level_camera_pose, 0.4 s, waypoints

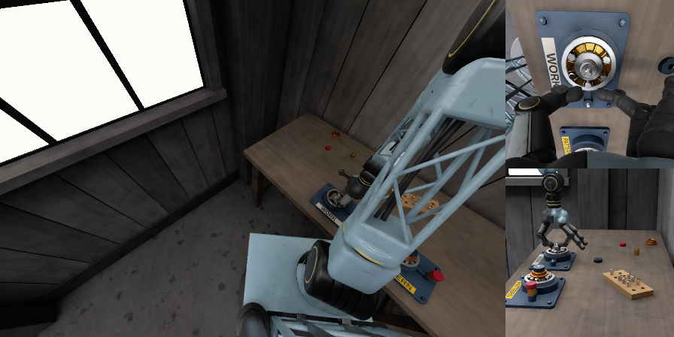R 452 754 355, 0 100 0, 79 0 61, 19, tips 0 -23 158, 30 124 157, 0 20 160, -30 123 159. Base. Camera 1689, 0 81 58, 100 0 0
R613688339500600500579500561019t500500500i500500500m500500500r500500500 B500500500

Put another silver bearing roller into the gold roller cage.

R650684342500600500582500557019m500500499r500502498
